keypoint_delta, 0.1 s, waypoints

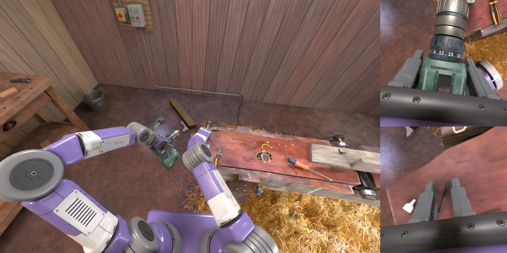R 107 898 611, 11 87 49, 98 0 -22, 27. L -126 650 402, 31 89 34, 73 0 -68, 65. Camera 1675, 0 79 62, 100 0 0

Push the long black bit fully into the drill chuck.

R501500500525500493473500505 L501495499493500507508500494
